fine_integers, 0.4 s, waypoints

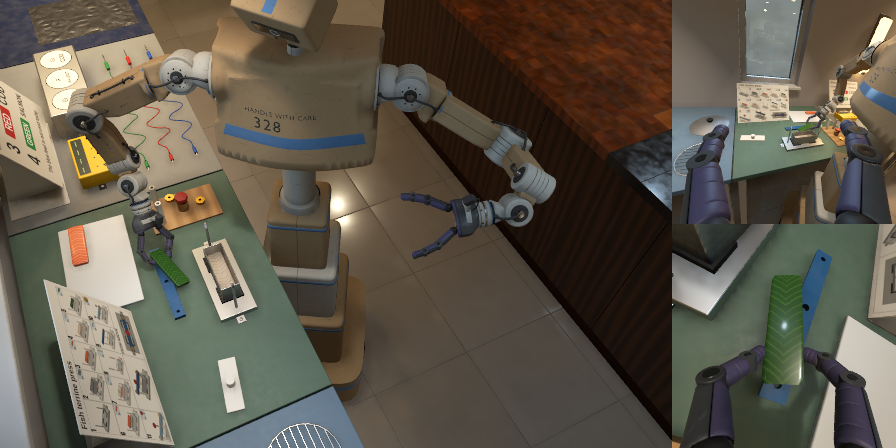R 202 -399 24, 54 33 -78, 74 -62 25, 37, tips 0 -28 145, 0 26 145. L 348 301 449, 17 -98 -14, -96 -20 19, 126, tips 0 75 146, 0 -74 147. Base. Camera 1225 161 1528, -62 -2 -78, -7 100 3
20156,-39950,2369,-25902,-13529,-10280,3715,0,-2754,14538,0,2621,14544,34797,30145,44864,15266,-10432,11289,12610,0,7457,14601,0,-7409,14653,0,0,0

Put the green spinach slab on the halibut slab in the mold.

20179,-39937,5000,-25904,-13527,-10285,2203,0,-454,13737,0,-477,13344,34815,30149,44856,15273,-10438,11286,12610,0,7458,14600,0,-7410,14652,2,-12,-1
